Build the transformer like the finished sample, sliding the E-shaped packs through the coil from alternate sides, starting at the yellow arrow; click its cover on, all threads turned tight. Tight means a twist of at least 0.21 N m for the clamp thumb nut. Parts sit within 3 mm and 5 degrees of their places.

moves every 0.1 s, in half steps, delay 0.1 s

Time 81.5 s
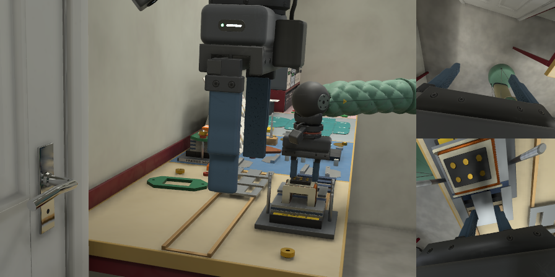C511 R559592563500600500404500527037e668539628 L508529359500600500526500596110e606482279

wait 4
R501498494500498500500
R500502490
R500500486
R497498482
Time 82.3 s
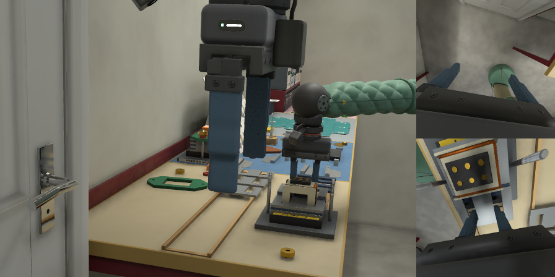C511 R559592562500600500403500526037e668538628 L508529359500600500526500596110e606482279

R496496476
R493496469
R492496467
R493494469
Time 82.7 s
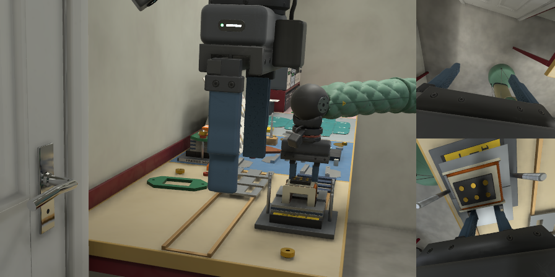C511 R558593558500600500404500526037e664537627 L508529359500600500526500597110e606482279

R497494482498500500500
hold
hold
R502498500500500500510
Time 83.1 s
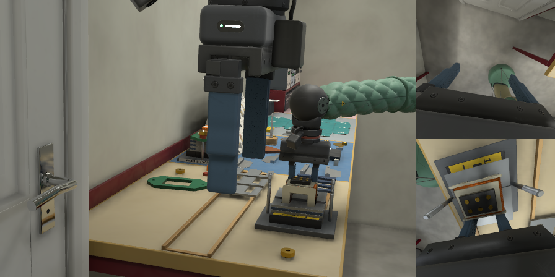C511 R557593554500600499404500526037e661536627 L508529359500600500526500596110e606482279

R502498500500500500508
hold
hold
R502496500
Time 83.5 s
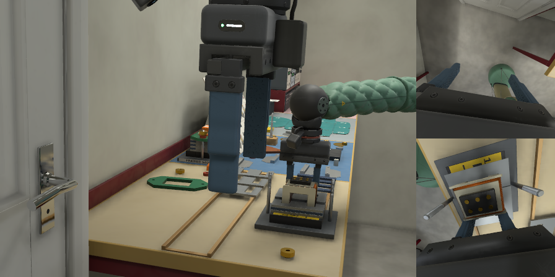C511 R557593553500600499404500526045e660536627 L508529359500600500526500596110e606482279

R502486500
R503476504e495488497
R507480519
R514488536
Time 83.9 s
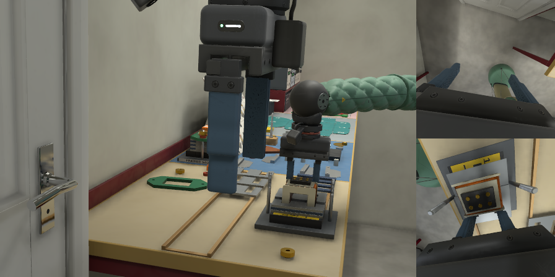C511 R557590554500600499404500526045e661535626 L508529359500600500526500596110e606482279

R519498552
R520504557
R513516540
R507524515
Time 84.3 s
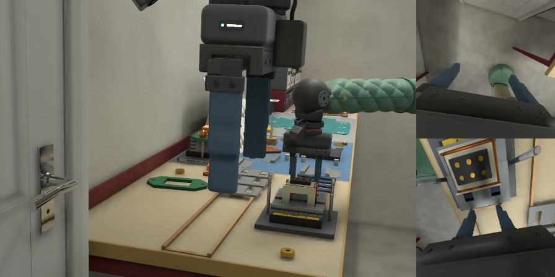C511 R560590565500600499404500526045e669539628 L508529359500600500526500597110e606482279

R498518490e486494498
R494506477
R493496469
R494498466
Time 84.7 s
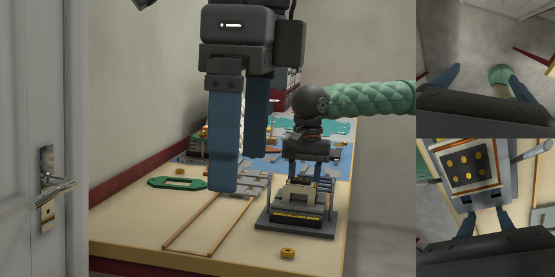C511 R559594563500600499404500526045e668539628 L508529359500600500526500597110e606482279

R495498472
R497498482
hold
R501496496
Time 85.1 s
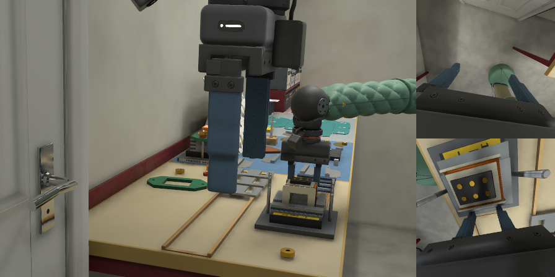C511 R558594558500600500404500526045e664538627 L508529359500600500526500596110e606482279

hold
hold
R503490504
R504484510
R506476511500504500500
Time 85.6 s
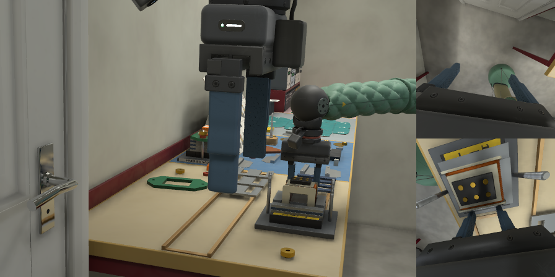C511 R558593558500600499404500526045e664537627 L508529359500600500526500596110e606482279

R510472512500512500500
R519468525500528500500
R530468544500546500495
R543470562500564500500e560510506
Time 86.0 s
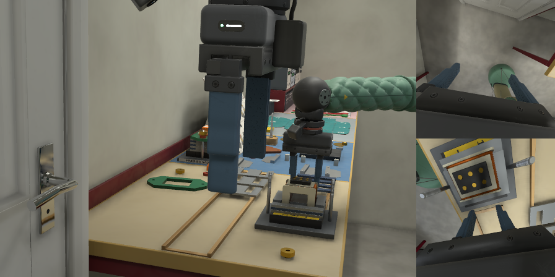C511 R560588562500600499407500536045e668538628 L508529359500600500526500596110e606482279

R551474572500578500500
R554480578502586500500
R554486580502588500492
R555492582500590500500
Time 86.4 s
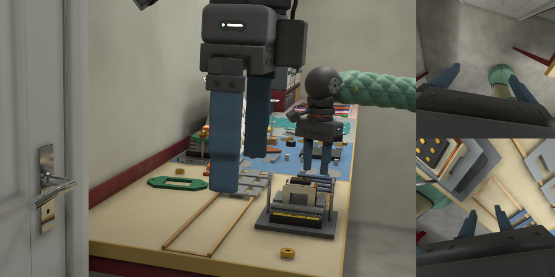C511 R568583574499600499432500574040e684543630 L508529359500600500526500596110e606482279

R554498580500588500500
R551508572500580498500
R546518565502572498500
R535530549502556500500
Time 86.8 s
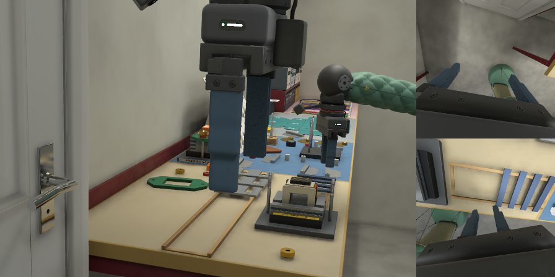C511 R580583594500600499498501600032e699552630 L508529359500600500526500597110e606482279

R523536530502536500500
R513536514500518500500
R505530503500508500500
R502514498
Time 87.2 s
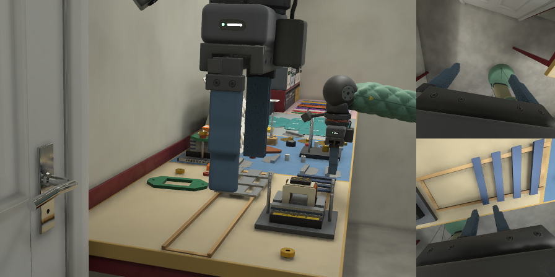C511 R586591602500600500528500596032e707557629 L508529359500600500526500597110e606482279

R502502498
hold
hold
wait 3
R499496496
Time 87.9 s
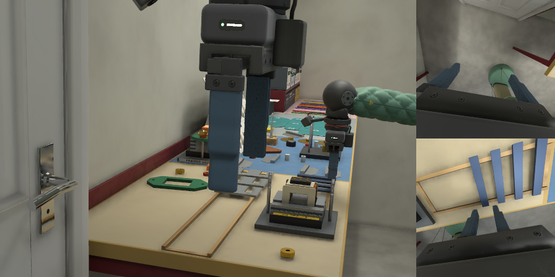C511 R586593602500600500529500596032e708558629 L508529359500600500526500596110e606482279

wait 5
R502496498
hold
hold
R502508498
R502522498500498500500
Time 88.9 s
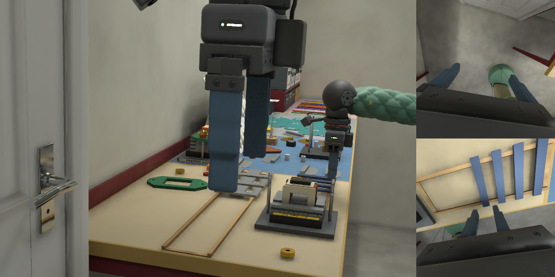C511 R585593602500600500529500596032e707558629 L508529359500600500526500596110e606482279

R502532500
R502534500
R502530498
R502522498
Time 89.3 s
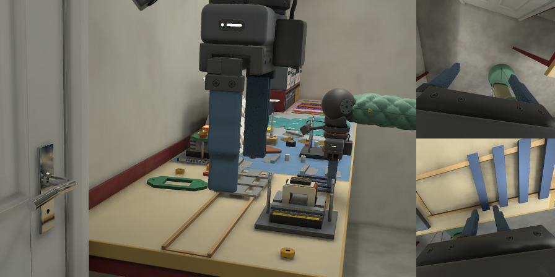C511 R585600602500600500528500596032e708559629 L508529359500600500526500596110e606482279

R500510498
hold
R502496498
R502496498500500500467
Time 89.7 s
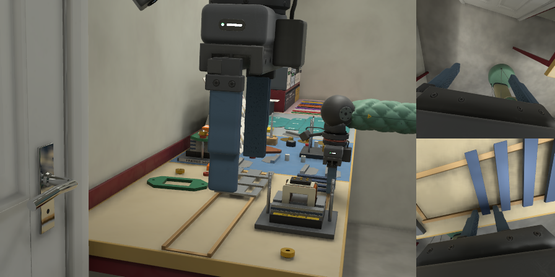C511 R585603602500600500528500596032e708559629 L508529359500600500526500596110e606482279

hold
hold
hold
hold
